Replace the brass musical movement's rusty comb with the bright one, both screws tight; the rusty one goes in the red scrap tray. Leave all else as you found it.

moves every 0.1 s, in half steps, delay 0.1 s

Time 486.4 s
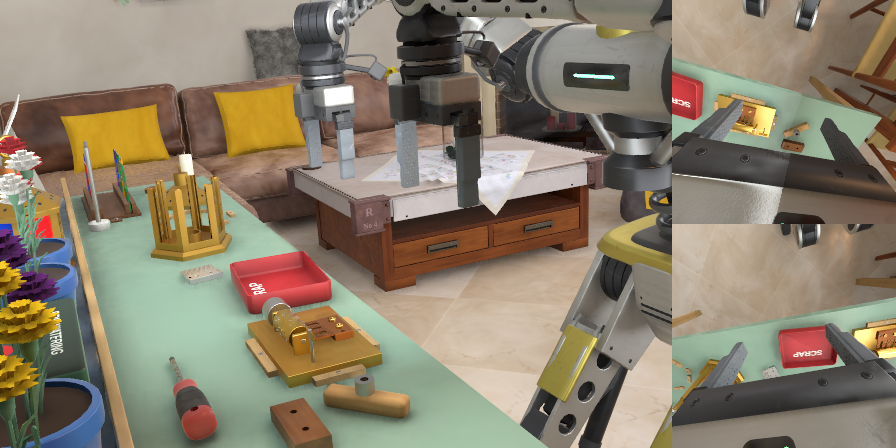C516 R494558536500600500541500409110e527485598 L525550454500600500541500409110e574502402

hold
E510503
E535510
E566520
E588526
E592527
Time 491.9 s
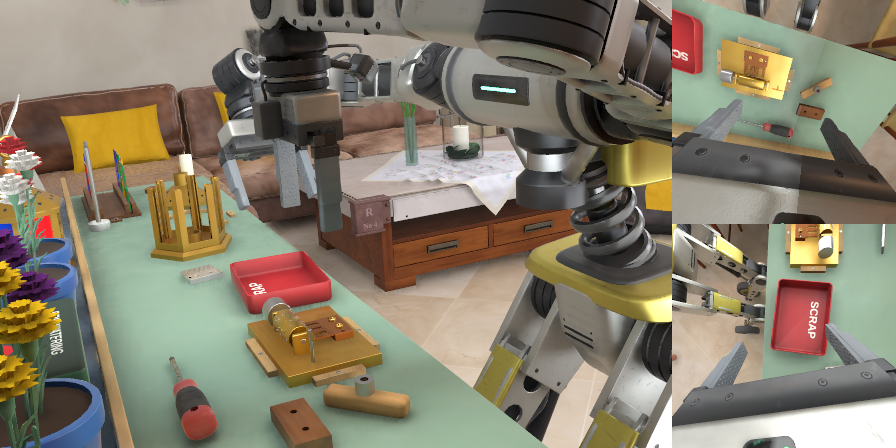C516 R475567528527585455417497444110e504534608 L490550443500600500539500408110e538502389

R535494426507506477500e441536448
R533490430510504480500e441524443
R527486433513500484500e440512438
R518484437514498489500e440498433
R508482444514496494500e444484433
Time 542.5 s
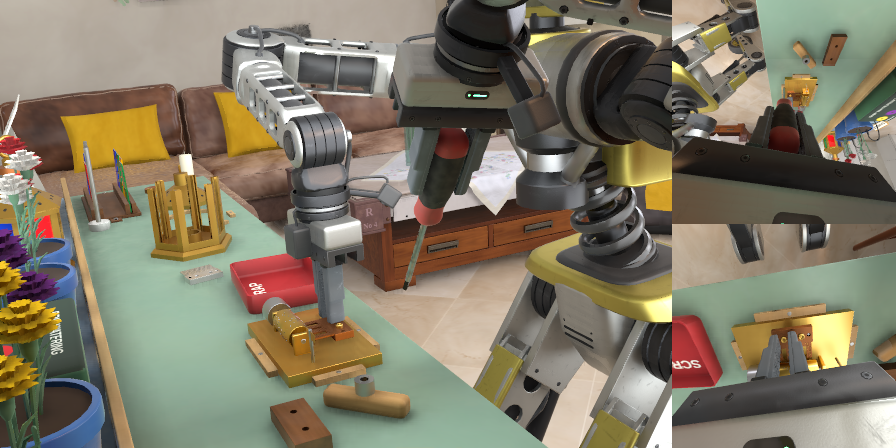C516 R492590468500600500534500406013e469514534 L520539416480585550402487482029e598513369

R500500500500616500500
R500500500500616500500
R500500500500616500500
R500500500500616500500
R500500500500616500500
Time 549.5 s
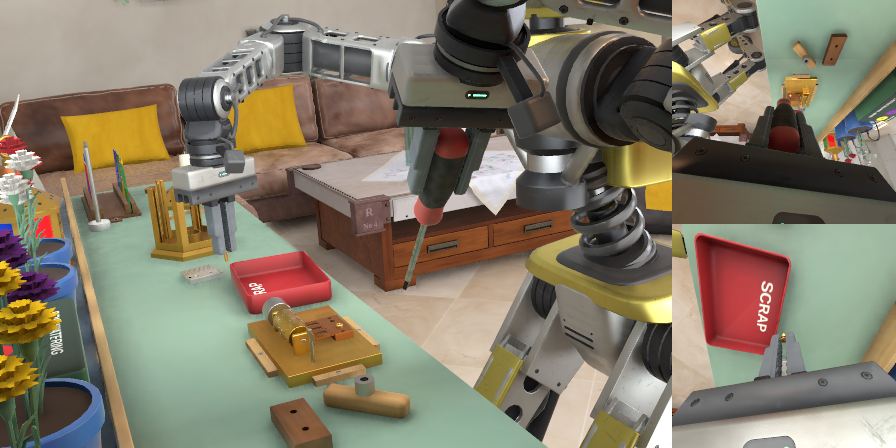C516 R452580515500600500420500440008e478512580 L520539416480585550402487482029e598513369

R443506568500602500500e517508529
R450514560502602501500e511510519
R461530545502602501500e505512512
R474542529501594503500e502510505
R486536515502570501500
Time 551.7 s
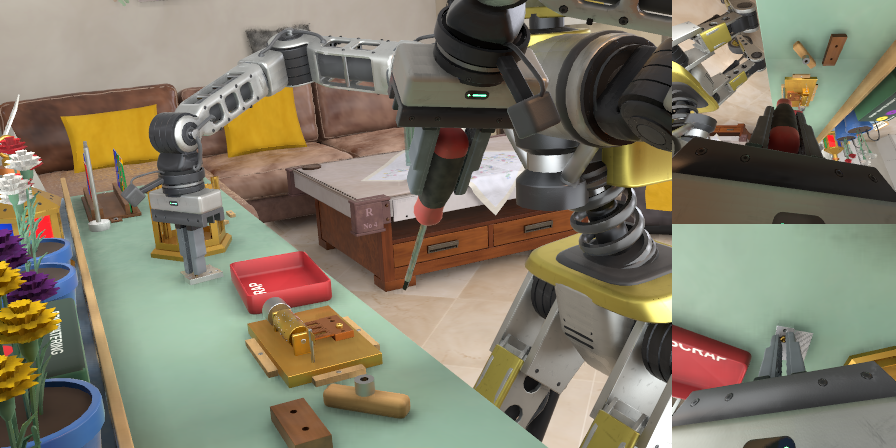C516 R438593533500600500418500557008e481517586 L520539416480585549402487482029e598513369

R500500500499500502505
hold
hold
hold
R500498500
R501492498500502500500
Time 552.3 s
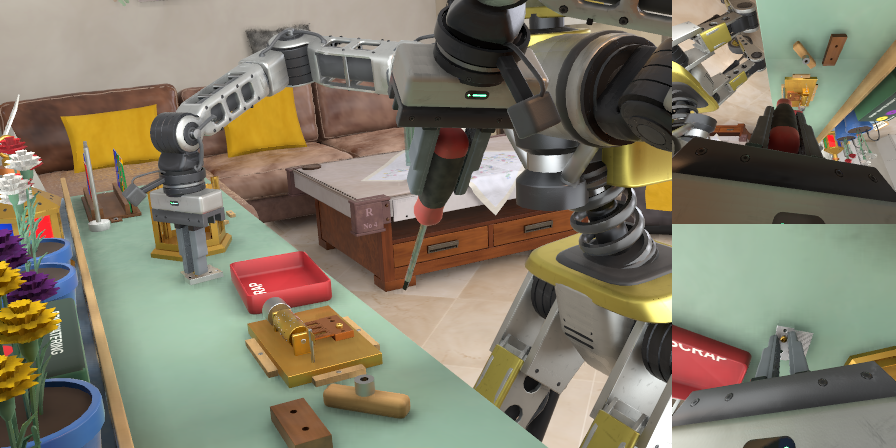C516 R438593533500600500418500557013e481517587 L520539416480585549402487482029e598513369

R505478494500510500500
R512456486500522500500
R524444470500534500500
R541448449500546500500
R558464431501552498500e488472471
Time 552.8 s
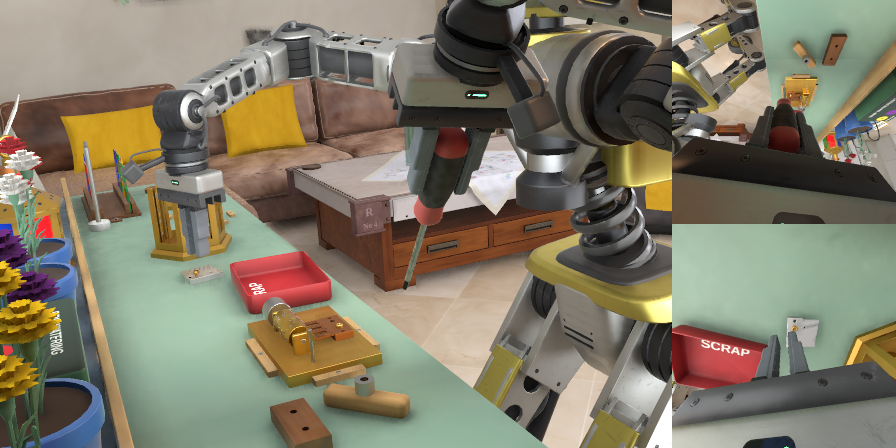C516 R441584529499600500428500569013e482514587 L520539416480585549402487482029e598513369

R570484415501556498500e480470456
R576496404500558500500e474474444
R578500403498558499500e473476435
R577500405498556499500
R577500407500556500500
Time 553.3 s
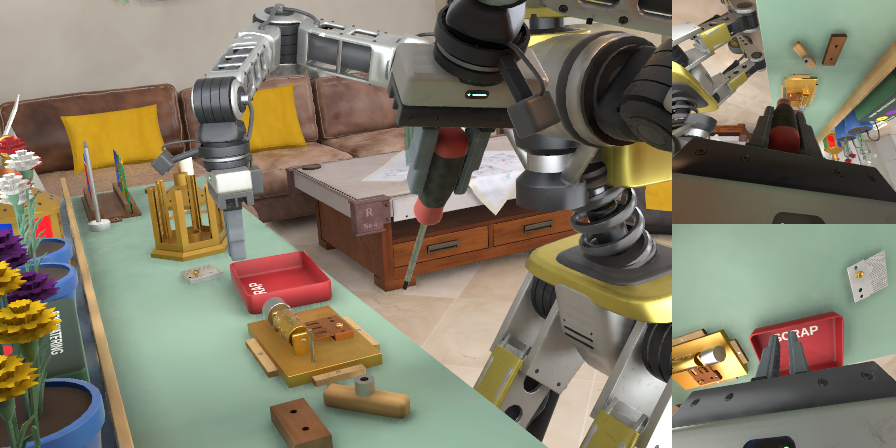C516 R462580504500600500476500597013e476507574 L520538416480585549402487482029e598513369

R577500405500556500500
R578500403498556499500
R579500401498558499500e494478392
R577502405498558499500e503480387
R570508415498556499500e510486397
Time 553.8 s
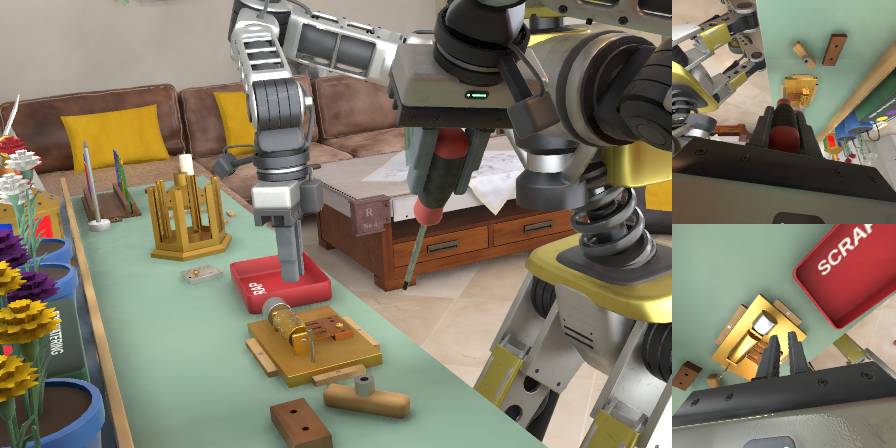C516 R483580477500600500528500596013e472501547 L520539416480585549402487482029e598513369

R556524430498554499500
R541532449500546500500
R523530472499532502500
R508520488497518501500
R501510498
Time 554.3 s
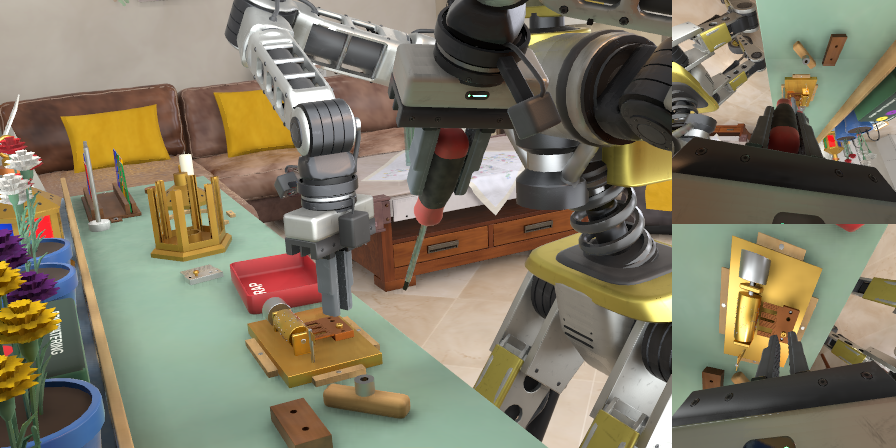C516 R495586463499600500563501578013e474501525 L520539416480585549402487482029e598513369

hold
hold
R500500500
R500504500500502500500
R500510500500508500500
R500514500501514498500
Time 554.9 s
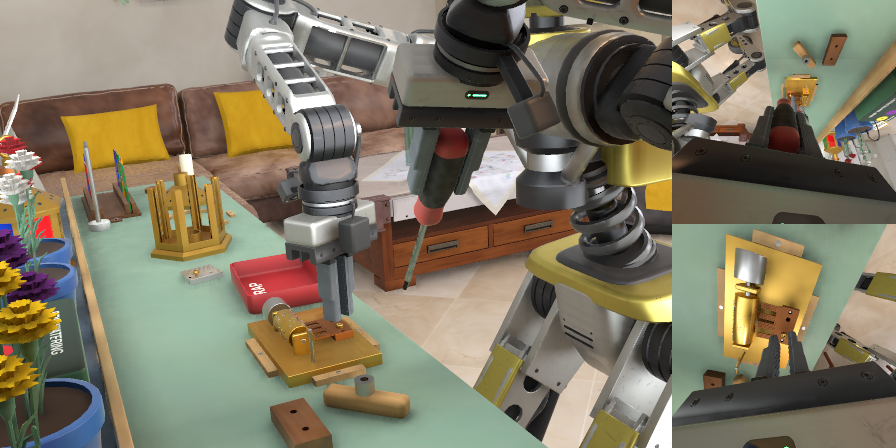C516 R495587463499600499565501576013e474501525 L520539416480585549402487482029e598513369

R498516499501518498500
R500512500500520500500
R500506500500516500500
R500502500500500500494
R500500500500478500500
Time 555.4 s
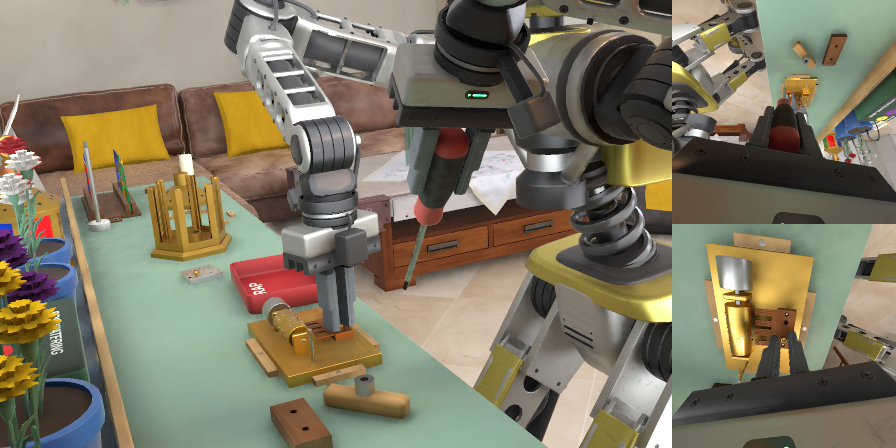C516 R495590463500600500576500566011e474503524 L520539416480585549402487482029e598513369

R500500500500448500500
R500500500500416500500
R500500500500396500500
R500500500500388500500
R500500500500386500500
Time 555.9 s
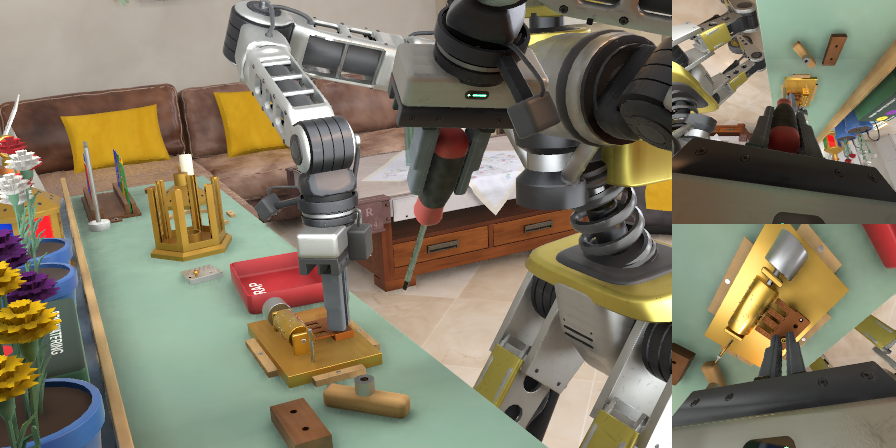C516 R495590463500600500517500598008e473506525 L520539416480585549402487482029e598513369

R500500500500388500500
R500500500500388500500e497506505
R500500500500388500500
R500500500500386500500
R500500500500386500500
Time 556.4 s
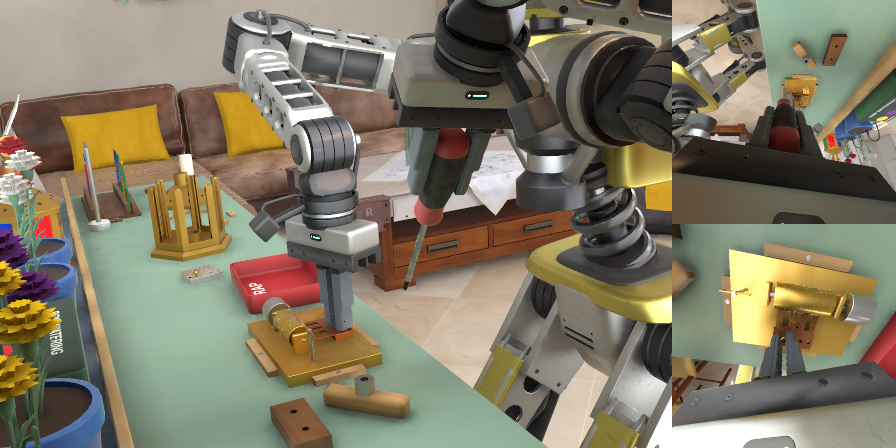C516 R495590463500600500423500564008e472509526 L520539416480585550402487482029e598513369

R500500500500388500500
R500500500500388500500
R500500500500388500500e497504505
R500500500500388500500
R500500500500388500500
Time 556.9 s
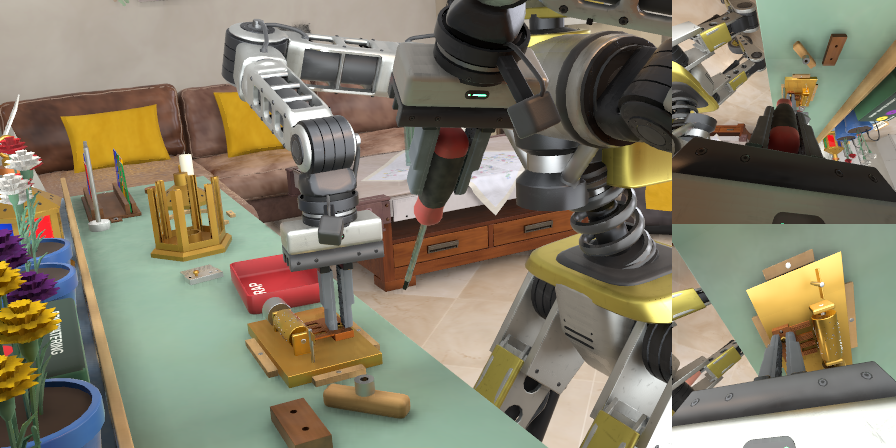C516 R495590463500600500407500464008e471512527 L520539416480585549402487482029e598513369

R500500500501386498500
R500500500500386500500
R500500500500388500500e498502504
R500500500500388500500
R500500500500388500500
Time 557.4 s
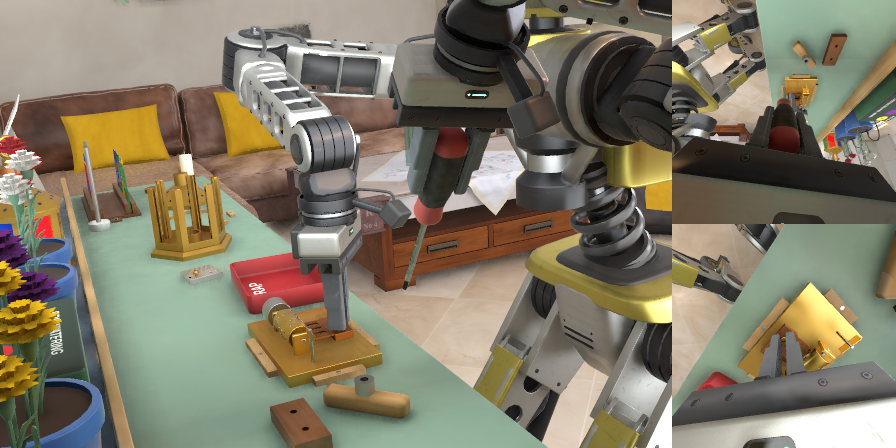C516 R494590463500600500485500401008e470515528 L520538416480585549402487482029e598513369

R500500500500388500500
R500500500500386500500
R500500500500386500500
R500500500500388500500e499502502
R500500500500388500500
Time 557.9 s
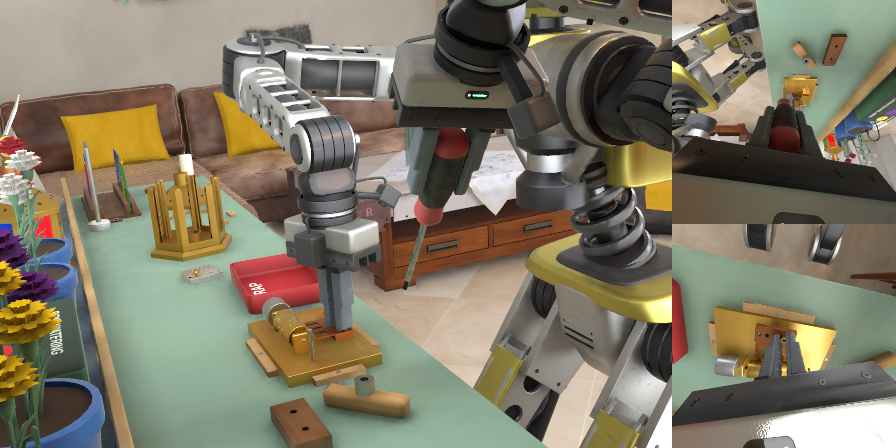C516 R495590463500600500579500439008e470517528 L520539416480585549402487482029e598513369

R500500500502388501500
R500500500500408500500
R500500500500452500500
hold
hold
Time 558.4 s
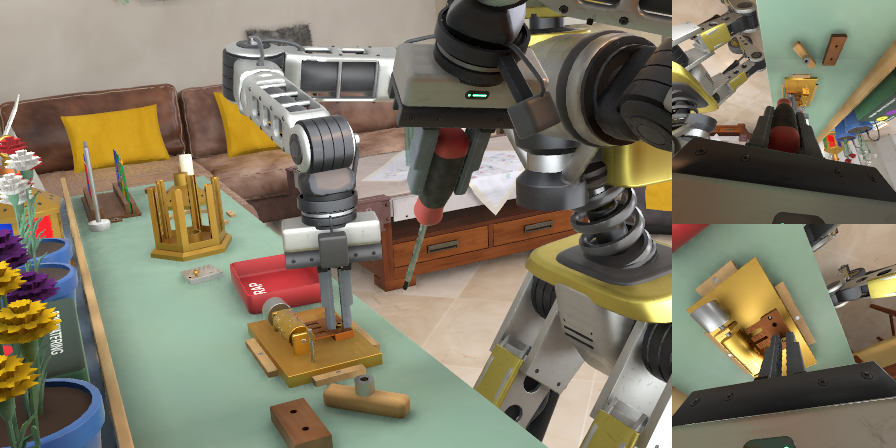C516 R495590463500600500600500508008e469518528 L520539416480585549402487482029e598513369

R500500500500520500505
R500500500500544500500
R500502500500576500500e502492496
R500500500500602500500
R500500500500614500500
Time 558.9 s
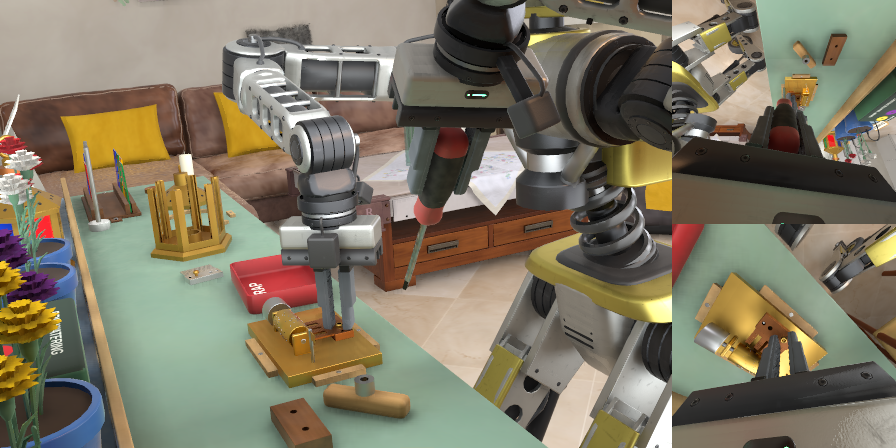C516 R495590463500600500594500466013e470518528 L520538416480585549402487482029e598513369

R499500502500618500500
R499500502500618500500e502488501
R500500500500618500500
R501500498500618500500
R500500500500620500500
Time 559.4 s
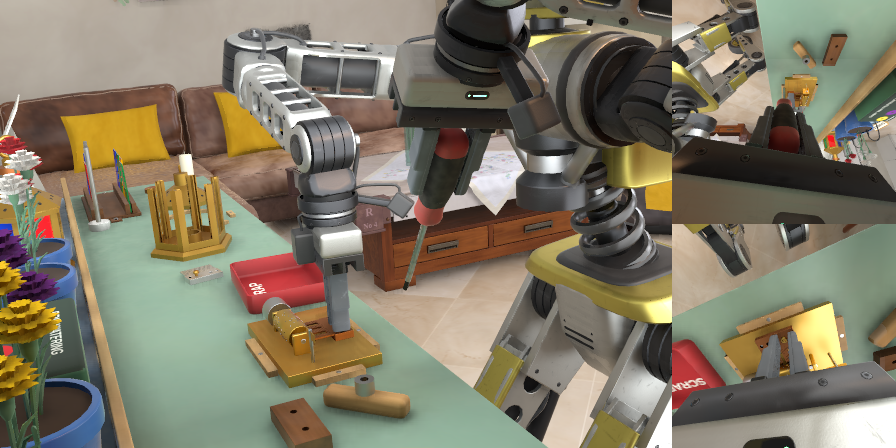C516 R494590463500600500523500403013e470515528 L520539416480585550402487482029e598513369

R500500500500620500500
R500500500500618500500e502490496
R500500500500618500500
R500500500500618500500
R500500500500618500500e504488497
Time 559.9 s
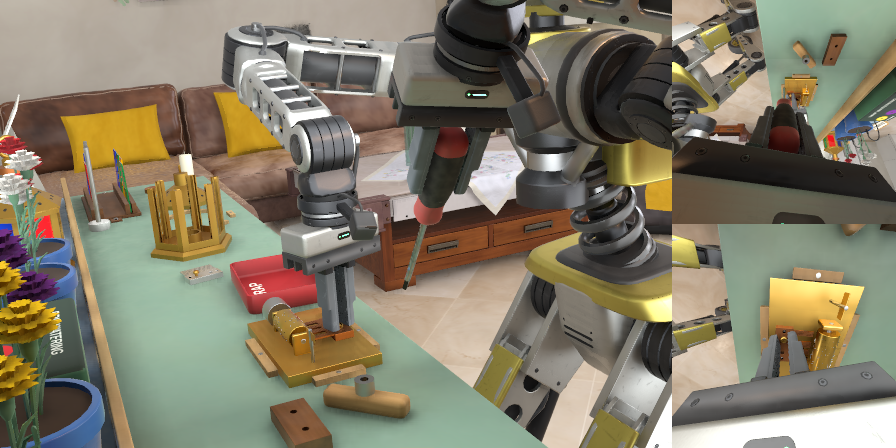C516 R495590463500600500417500445013e470513527 L520539416480585549402487482029e598512369

R500500500500618500500
R502500501500618500500
R500500500500618500500
R500500500500618500500e504484496
R500500500500618500500
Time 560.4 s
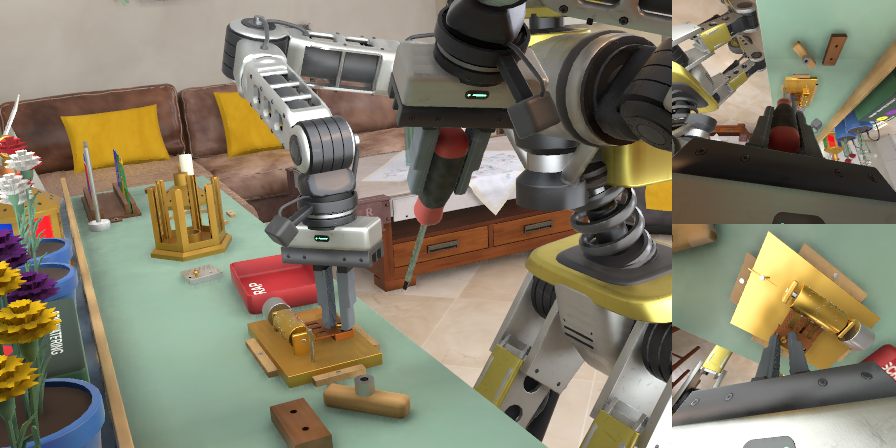C516 R494590463500600500413500550013e471511527 L520539416480585549402487482029e598513369

R500498500500618500500
R500500500500618500500
R500500500500618500500
R500500500500618500500
R500500500502618501500e509478491
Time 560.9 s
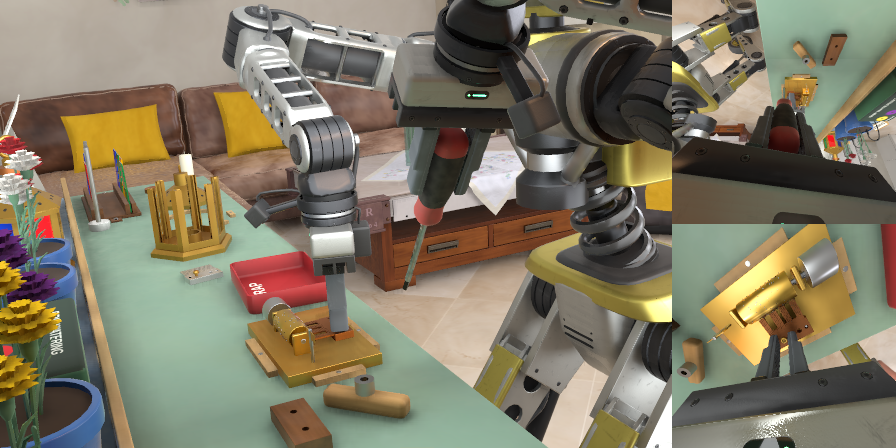C516 R494590463500600500495500600013e472507526 L520539416480585549402487482029e598513369

R500500500502614501500
R500500500500590500500
R500500500498556499494
R500500500500510500500
R500500500500468500500
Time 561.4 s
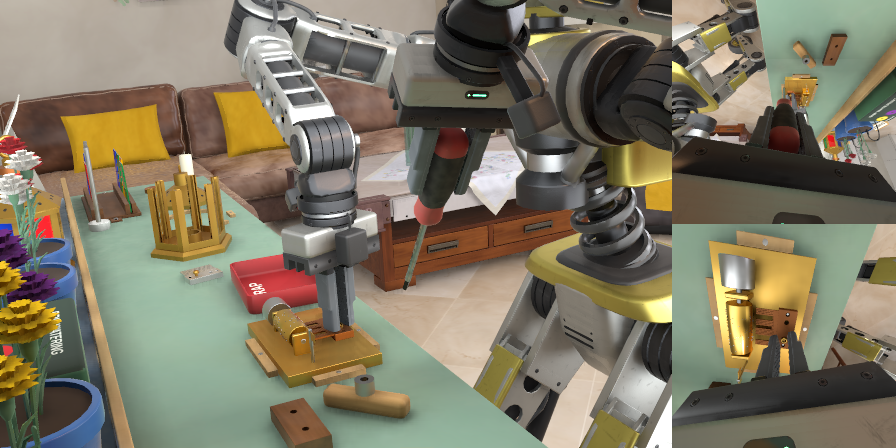C516 R495590463500600500574500567008e474503524 L520539416480585549402487482029e598513369

R500500500500428500500
R500500500500400500500
R500500500500390500500
R500500500500388500500
R500500500500386500500e496510503
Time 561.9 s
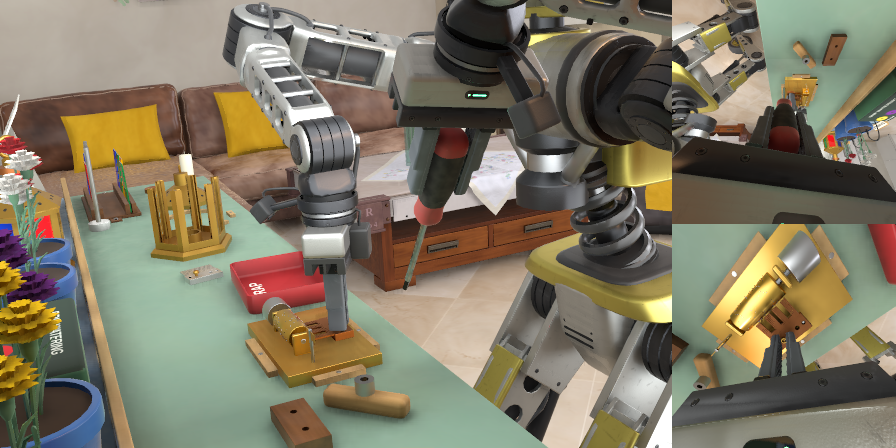C516 R495590463500600500505500600008e473507525 L520539416480585549402487482029e598513369

R500500500500386500500
R500500500500388500500
R500500500500388500500
R500500500500388500500
R500500500500388500500
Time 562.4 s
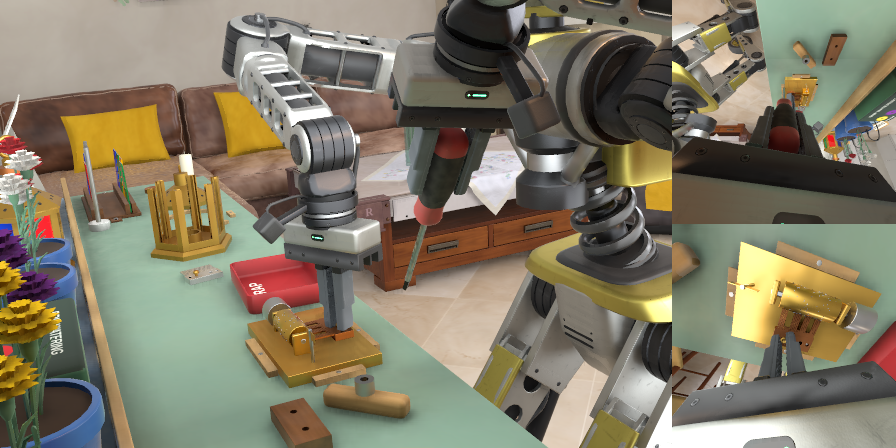C516 R495590463500600500415500553008e471510526 L520539416480585549402487482029e598513369

R500500500500388500500e498506504
R500500500500386500500
R500500500500386500500
R500500500500388500500
R500500500500388500500
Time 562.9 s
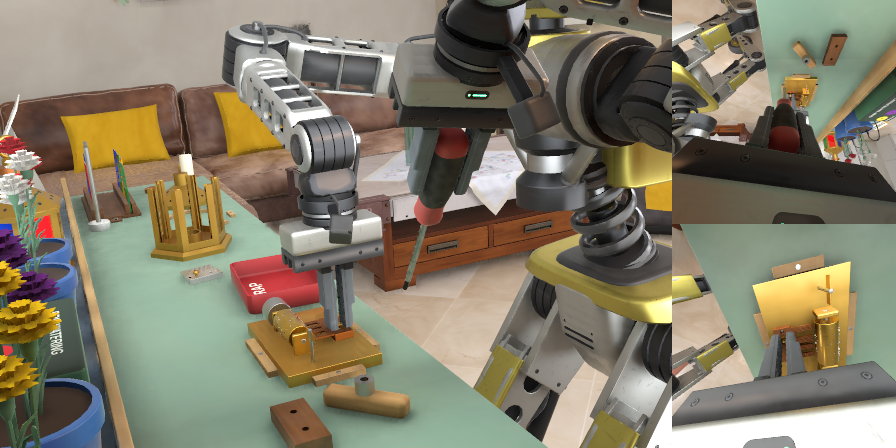C516 R495590463500600500412500452008e471513527 L520539416480585550402487482029e598513369

R500500500500388500500e498502504
R500500500500388500500
R500500500500386500500
R500500500501386498500
R500500500500388500500
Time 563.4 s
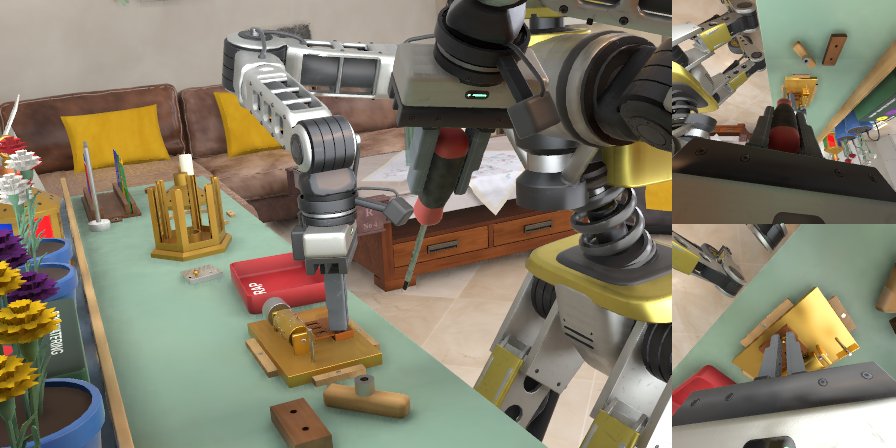C516 R495590463500600500498500400008e470515528 L520539416480585549402487482029e598513369

R500500500500388500500
R500500500500388500500e500500500
R500500500500388500500
R500500500500386500500
R500500500500386500500
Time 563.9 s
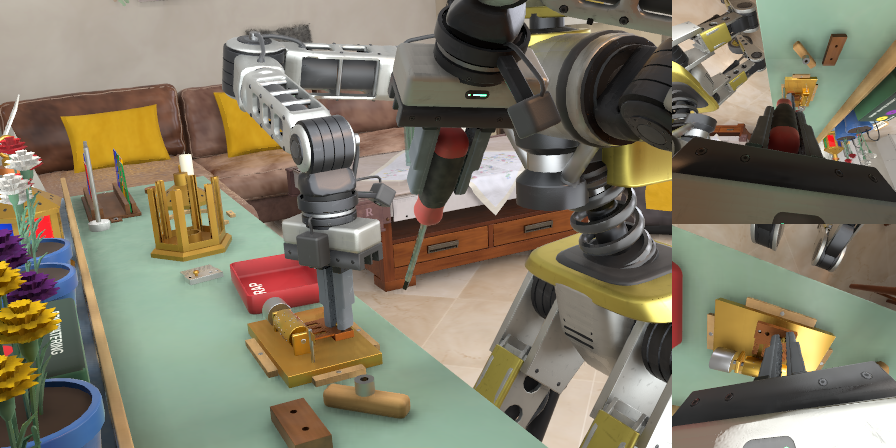C516 R495590463500600500586500449008e470517528 L520539416480585549402487482029e598513369

R500500500500396500500
R500500500500434500500
R500500500500476500500
hold
hold
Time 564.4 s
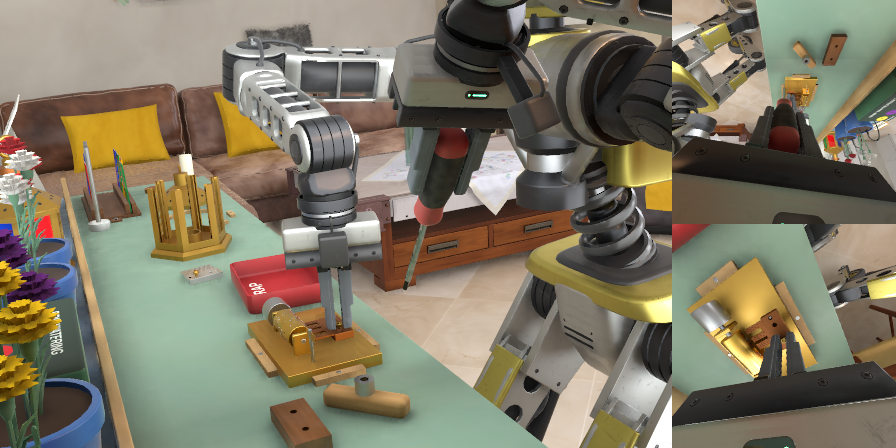C516 R495590463500600500600500508008e469518528 L520539416480585550402487482029e598513369

R500500500500520500504
R500500500500544500500
R500500500500576500500e502492496
R500500500500602500500
R500500500500614500500
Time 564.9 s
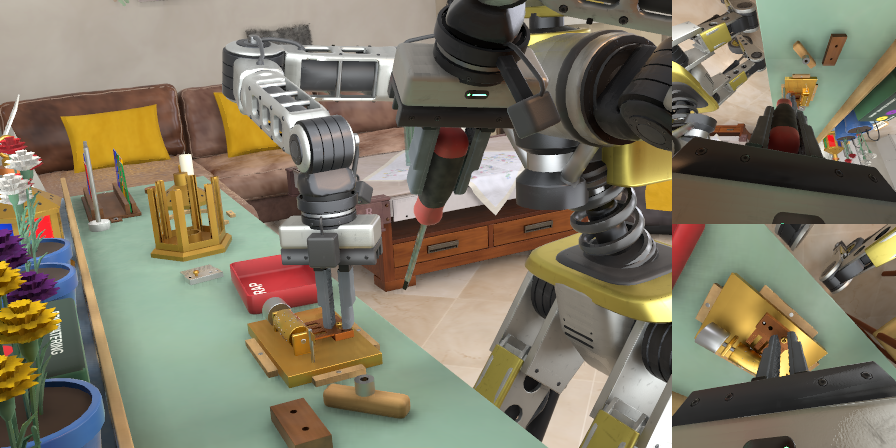C516 R495590463500600500594500466012e470518528 L520538416480585549402487482029e598513369

R499500502500618500500e502490501
R500500500500620500500
R500498500500618500500
R500498500500618500500
R500500500500618500500
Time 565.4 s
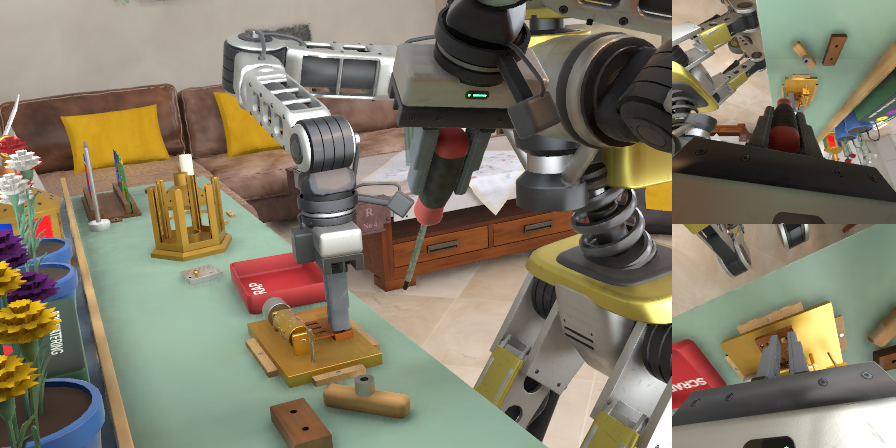C516 R495590463500600500523500403012e470516528 L520539416480585550402487482029e598513369

R500500500500618500500e503490495
R500500500500618500500
R500500500500618500500
R500502500500618500500e503486499
R500500500500618500500
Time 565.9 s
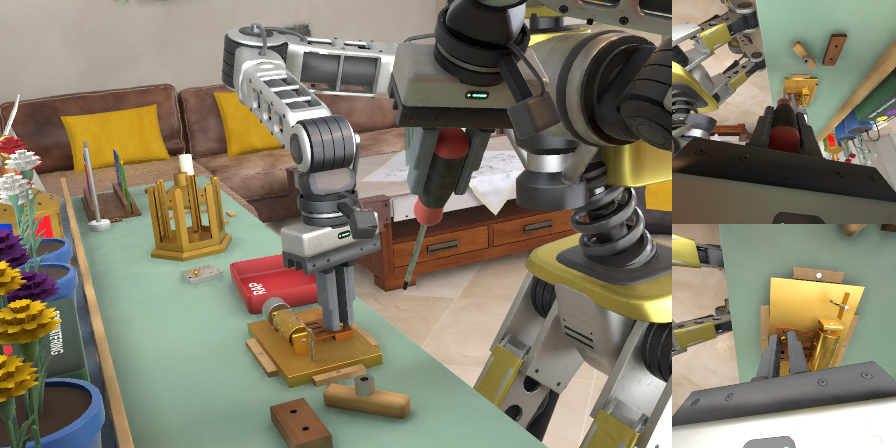C516 R495590463500600500417500445012e470514527 L520539416480585549402487482029e598513369

R500500500500618500500
R500500500500620500500
R500500500500620500500
R500500500500618500500
R500500500500618500500e504484496
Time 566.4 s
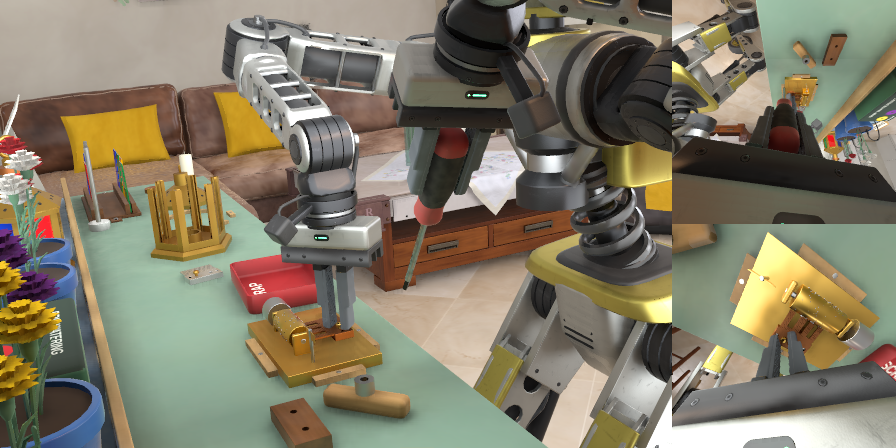C516 R494590463500600500414500550012e471511527 L520539416480585549402487482029e598513369

R500500500500618500500
R502500501500618500500
R500500500500618500500
R500498500500618500500
R500500500500618500500e509480491
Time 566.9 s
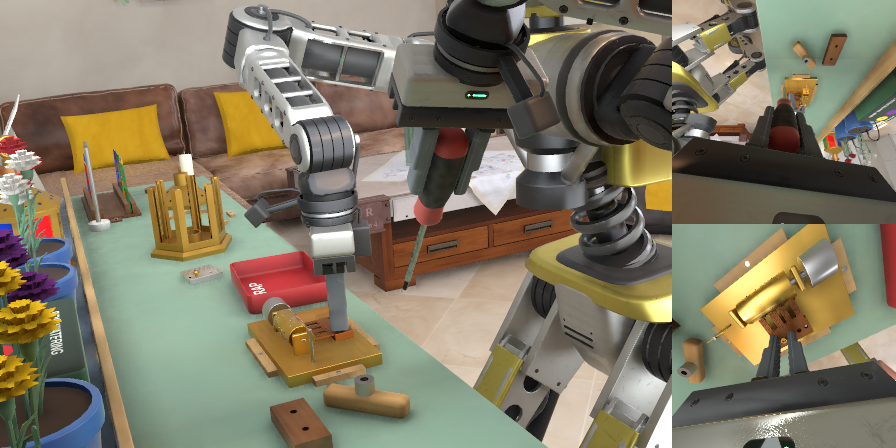C516 R494590463500600500506500600012e472507526 L520539416480585549402487482029e598513369

R500500500500612500500
R500500500500588500500
R500500500500556500495
R500500500500510500500
R500500500500468500500
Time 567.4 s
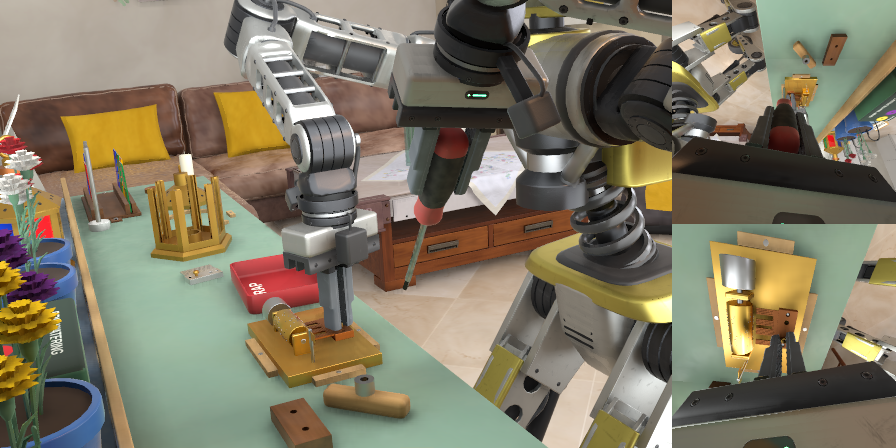C516 R494590463500600500574500567008e474503524 L520539416480585549402487482029e598513369

R500500500500428500500
R500500500500402500497
R500500500500390500500
R500500500500388500500
R500500500500388500500
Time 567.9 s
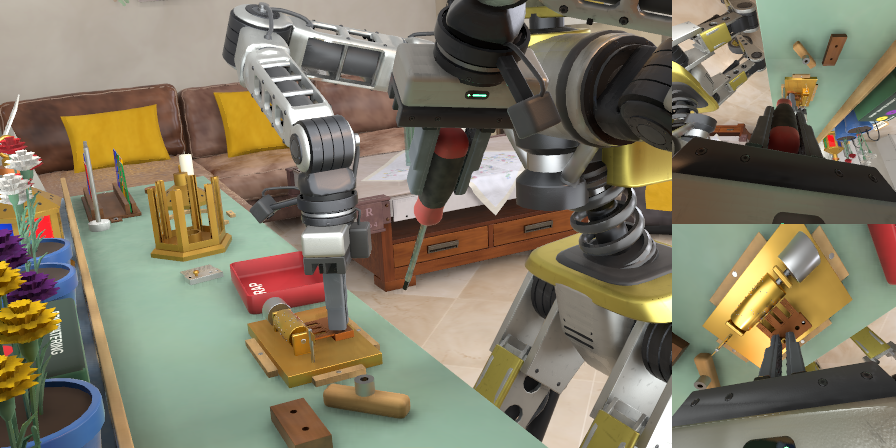C516 R494590463500600500515500599008e472507526 L520539416480585549402487482029e598513369

R500500500502386501500e497508501
R502500501500386500500
R502500501500388500500
R500500500500388500500
R500500500500388500500
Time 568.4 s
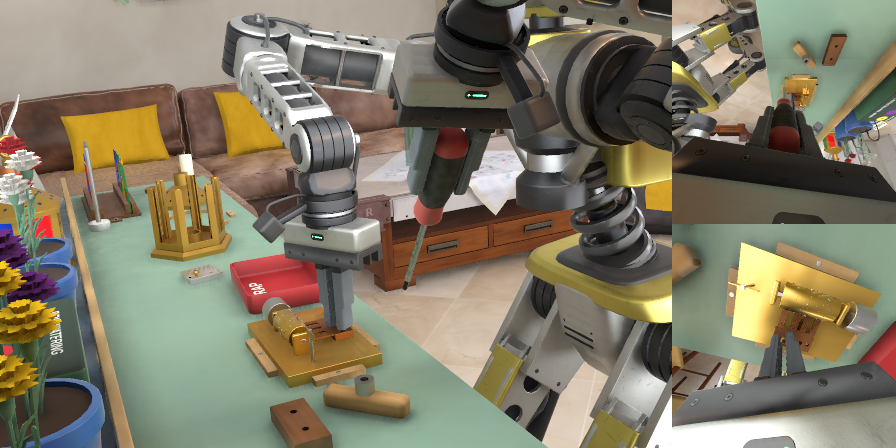C516 R494590463500600500421500562008e471510526 L520539416480585549402487482029e598513369

R500500500500388500500
R499500502500388500500e499504502
R499500502500386500500
R499500502500386500500
R499500502500388500500
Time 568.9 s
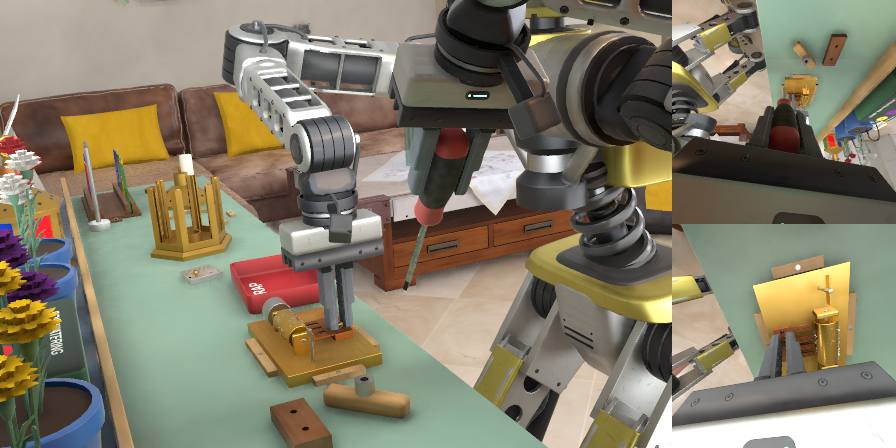C516 R495590463500600500412500452008e471513527 L520539416480585550402487482029e598513369

R499500502502388501500
R499500502502388501500
R500500500500388500500e499502502
R500500500500386500500
R500500500500386500500
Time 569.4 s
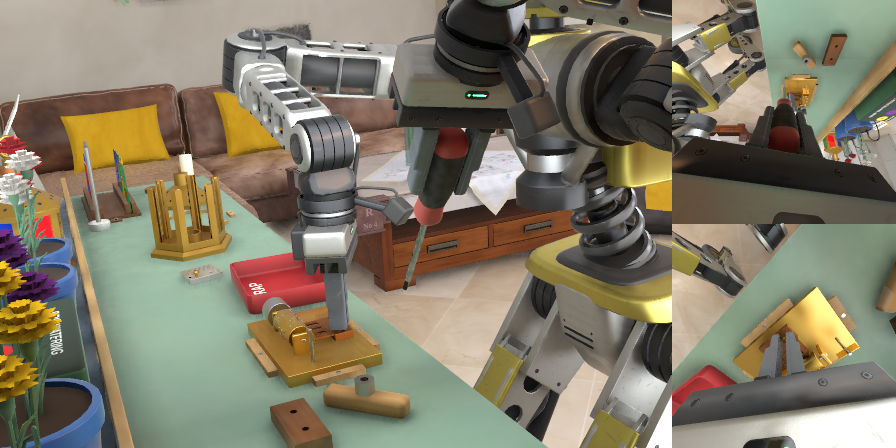C516 R495590463500600500498500400008e470515528 L520539416480585549402487482029e598513369

R500500500500388500500
R500500500500388500500
R500500500500388500500e500500500
R500500500500388500500
R500500500500386500500
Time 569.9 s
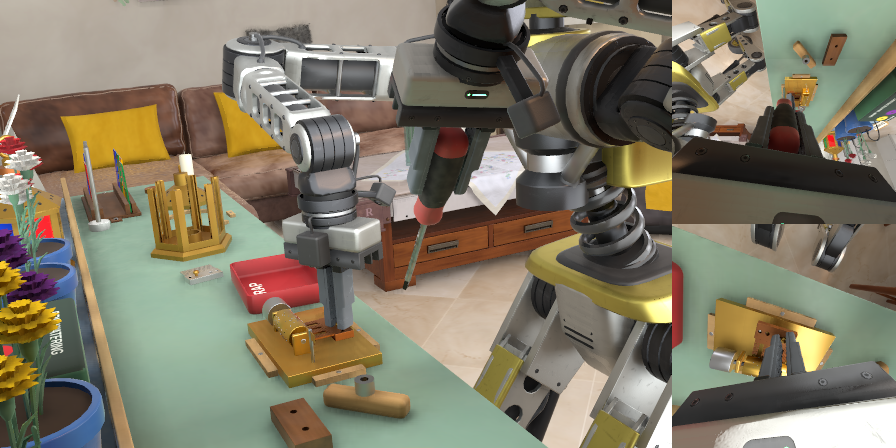C516 R495590463500600500586500449008e470517528 L520538416480585549402487482029e598513369

R500500500500394500500
R500500500500434500500
R500500500500476500500
hold
hold
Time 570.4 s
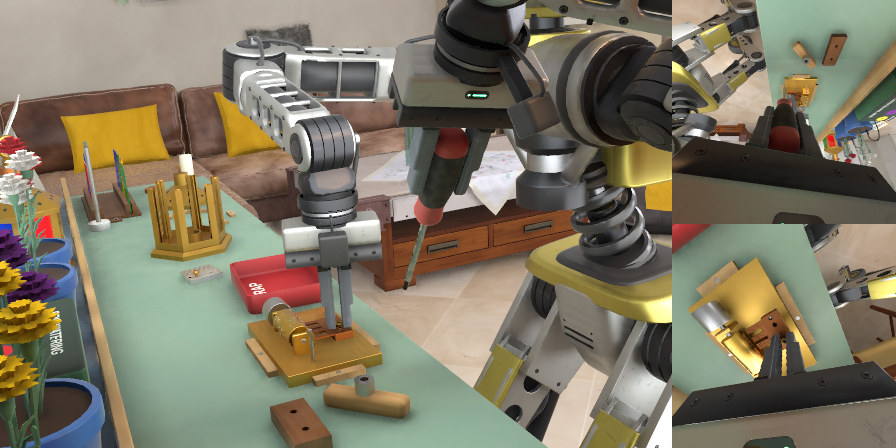C516 R495590463500600500600500508008e469518528 L520539416480585549402487482029e598513369

R500500500500520500505
R500500500500544500500
R500500500500576500500
R500500500500604500500e502492496
R500500500500616500500
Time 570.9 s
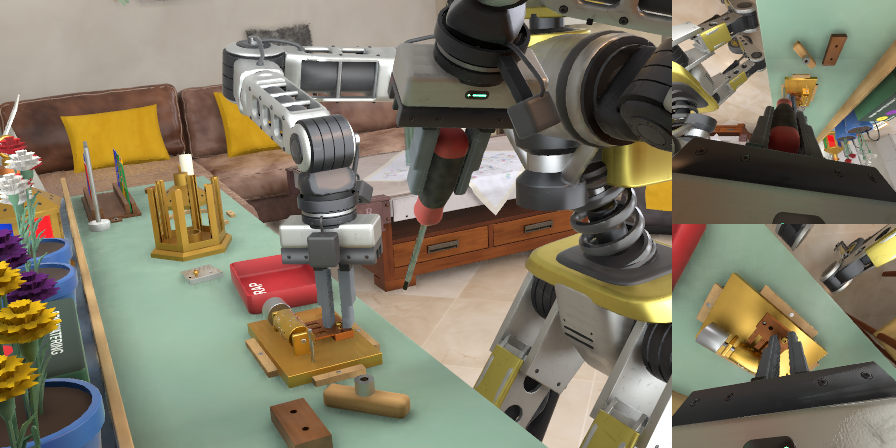C516 R494590463500600500594500466013e469518528 L520539416480585549402487482029e598513369

R500500500500618500500
R500500500500618500500e502488501
R500498500500618500500
R500498500500618500500
R500500500500618500500
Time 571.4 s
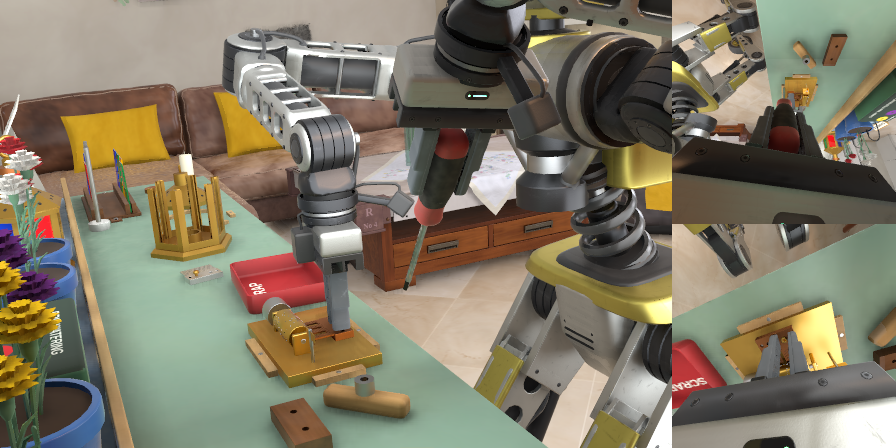C516 R495590463500600500512500401013e470515528 L520539416480585550402487482029e598513369

R500500500500618500500
R500500500500618500500
R500500500500618500500e503490495
R500500500500618500500
R500500500500618500500
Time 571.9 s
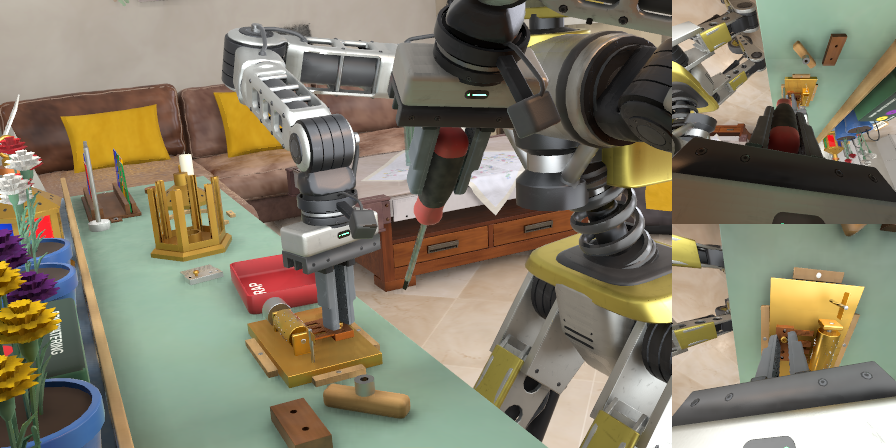C516 R495590463500600500417500445013e470514527 L520538416480585549402487482029e598513369

R500502500500618500500e504488497
R500500500500618500500
R500498500500618500500
R500500500500618500500
R500500500500618500500
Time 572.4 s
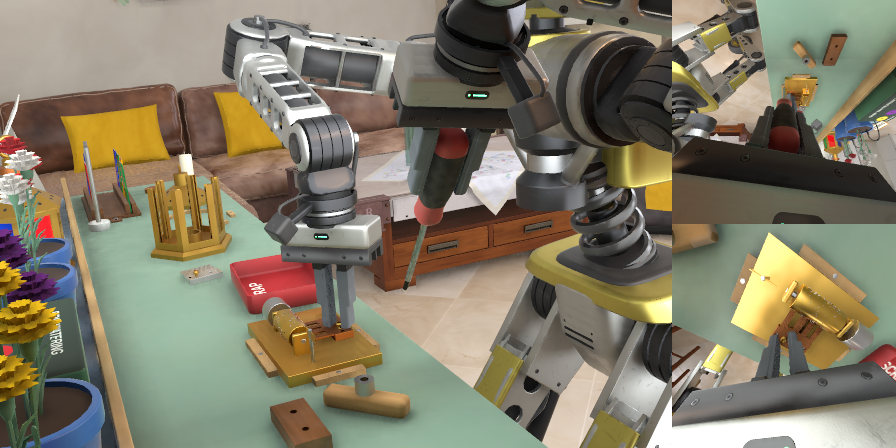C516 R494590463500600500413501550013e471511527 L520539416480585550402487482029e598513369

R500500500502618501500e505482494
R500500500502618501500
R500500500500620500500
R500500500500620500500
R500500500500618500500
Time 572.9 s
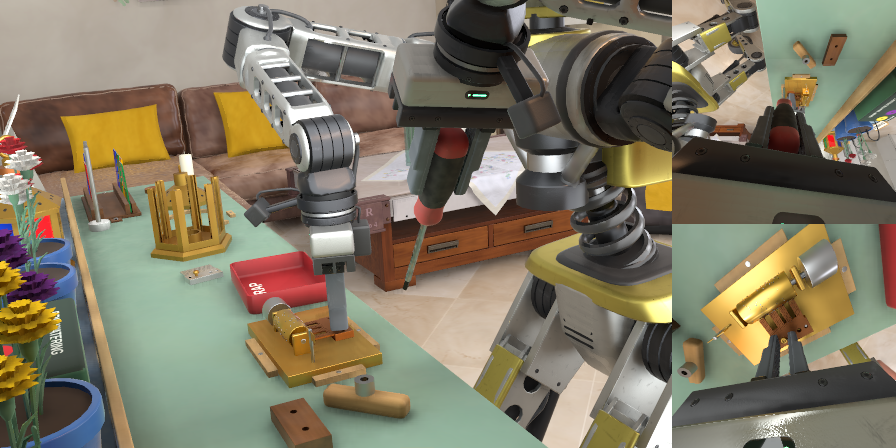C516 R494590463500600500506500600013e472507526 L520539416480585549402487482029e598513369

R500500500500612500500e508480493
R502500501500588500500
R500500500500556500494
R500500500500510500500
R500500500500468500500
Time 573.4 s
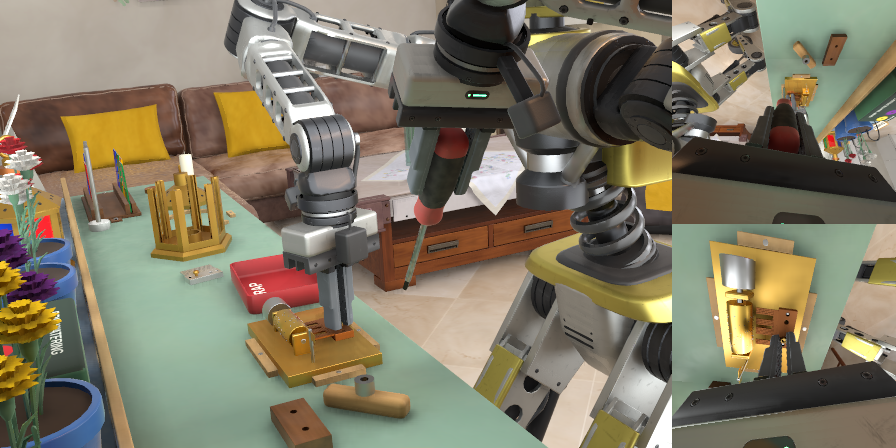C516 R495590463500600500573500568009e474503524 L520539416480585549402487482029e598513369

R500500500500428500500
R500500500500402500500
R500500500500390500500
R500500500500388500500
R500500500500386500500
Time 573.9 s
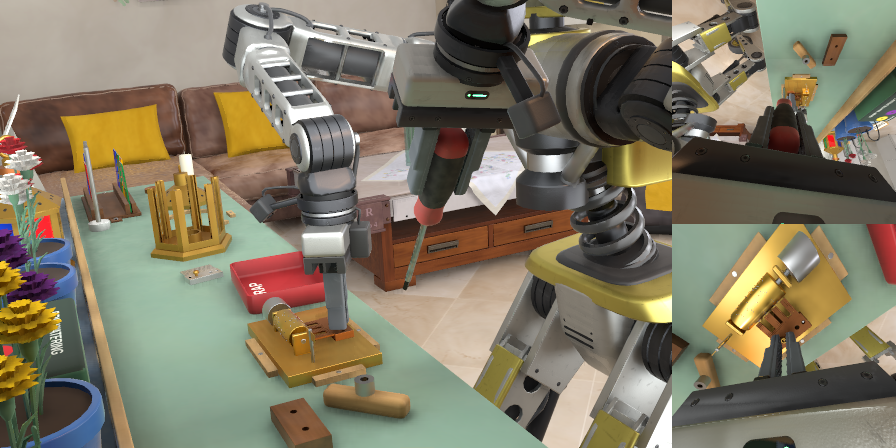C516 R495590463500600500505500600008e472507525 L520539416480585550402487482029e598513369

R500500500500386500500
R500500500500388500500e497504505
R500500500500388500500
R500500500500388500500
R500500500500388500500
